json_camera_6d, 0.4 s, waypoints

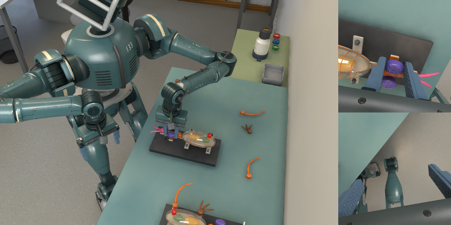R -230 122 1074, -2 71 70, -79 42 -44, 110. L 8 82 1224, -2 71 70, -96 -20 18, 31. Base. Camera 1014, 1 -71 -71
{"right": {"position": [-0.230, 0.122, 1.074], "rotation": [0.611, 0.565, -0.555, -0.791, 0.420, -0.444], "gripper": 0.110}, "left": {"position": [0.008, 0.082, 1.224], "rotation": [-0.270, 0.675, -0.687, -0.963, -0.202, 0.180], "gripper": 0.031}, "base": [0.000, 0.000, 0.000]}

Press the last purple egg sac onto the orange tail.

{"right": {"position": [-0.230, 0.122, 1.074], "rotation": [0.611, 0.565, -0.555, -0.791, 0.420, -0.444], "gripper": 0.110}, "left": {"position": [0.008, 0.091, 1.233], "rotation": [-0.274, 0.678, -0.682, -0.962, -0.202, 0.185], "gripper": 0.020}, "base": [0.000, 0.000, 0.000]}
